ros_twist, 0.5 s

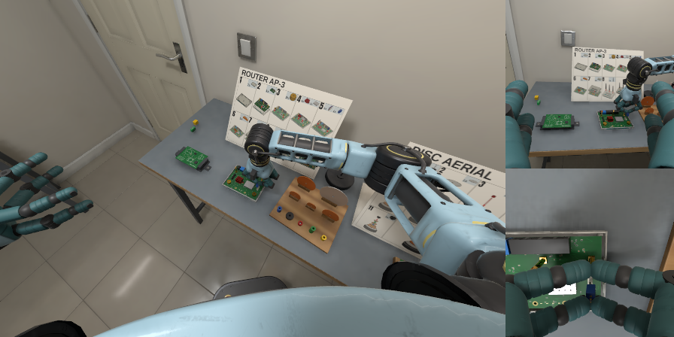R 467 -88 892, 6 -6 -100, -61 -79 1, 0, tips 19 -6 109, 19 8 109, -19 9 109, -19 -7 109. L 339 303 1181, 71 -70 -7, -70 -71 7, 112, tips 19 66 131, 19 -66 131, -19 -66 131, -19 66 131. Base. Camera 124 -9 1456, 57 -8 -81, -14 -99 0

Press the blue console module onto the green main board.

right_twist: {linear: {x: -0.001, y: -0.002, z: -0.001}, angular: {x: 0.00, y: 0.00, z: 0.00}}
right_gripper: {position: 0.000}
right_thumb: {thumb_x: 0.000, thumb_y: 0.000, thumb_z: 0.000}
right_index: {index_x: 0.000, index_y: 0.000, index_z: 0.000}
right_middle: {middle_x: 0.000, middle_y: 0.000, middle_z: 0.000}
right_ring: {ring_x: 0.000, ring_y: 0.000, ring_z: 0.000}
left_twist: {linear: {x: 0.000, y: -0.001, z: 0.000}, angular: {x: 0.00, y: 0.00, z: 0.00}}
left_gripper: {position: 0.112}
left_thumb: {thumb_x: 0.000, thumb_y: 0.000, thumb_z: 0.000}
left_index: {index_x: 0.000, index_y: 0.000, index_z: 0.000}
left_middle: {middle_x: 0.000, middle_y: 0.000, middle_z: 0.000}
left_ring: {ring_x: 0.000, ring_y: 0.000, ring_z: 0.000}
cmd_vel: {linear: {x: 0.000, y: 0.000}, angular: {z: 0.000}}
